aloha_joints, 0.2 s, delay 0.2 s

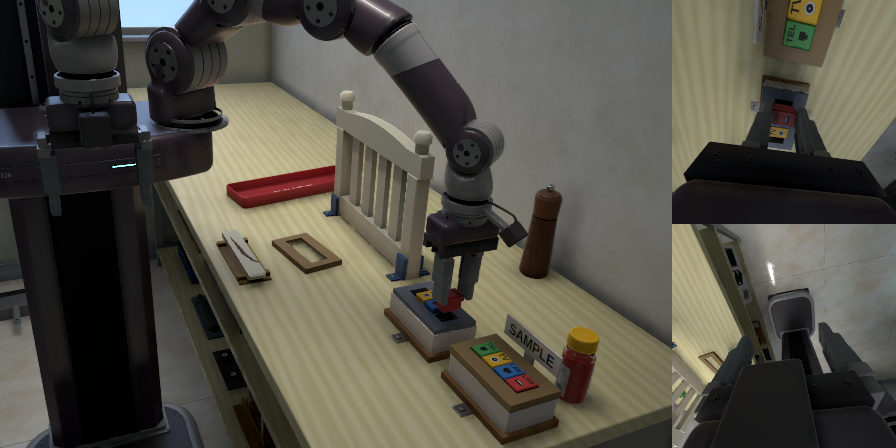R joints -36 20 3 114 0 43 36, 349 22 264, 0 0 -100, 0 -100 0, 94. L joints 37 46 33 54 0 47 143, 459 487 101, 0 -1 -100, 0 -100 1, 33. Torso joints 735. Base. Camera 1109 -11 568, -82 38 -42, 40 91 5
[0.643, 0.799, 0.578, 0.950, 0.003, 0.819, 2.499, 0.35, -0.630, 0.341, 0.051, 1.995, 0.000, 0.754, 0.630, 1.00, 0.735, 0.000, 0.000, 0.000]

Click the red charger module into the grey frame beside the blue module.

[0.642, 0.802, 0.582, 0.951, 0.004, 0.811, 2.498, 0.25, -0.630, 0.341, 0.051, 1.995, 0.000, 0.755, 0.631, 1.00, 0.735, 0.000, 0.000, 0.000]
